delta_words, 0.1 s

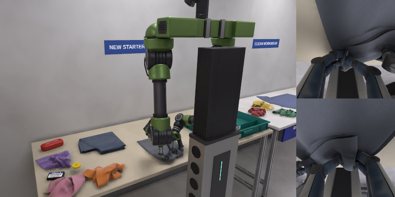R 205 791 1354, 10 94 -34, 86 8 50, 1, tips 0 -8 141, 12 9 144, -12 11 144. L 130 783 1279, 24 94 -25, 84 -7 54, 0, tips 0 6 140, 12 -10 144, -12 -10 144. Base. Camera 815, 0 28 96, 100 0 0

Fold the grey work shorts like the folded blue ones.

R left 4 up 13 away 5 tipaway 3 tipleft 2 close 1t500523486i500480490m500479490 L left 5 up 18 away 8 tipaway 3 tipleft 2t500479488i500520491m500520490 B500500500
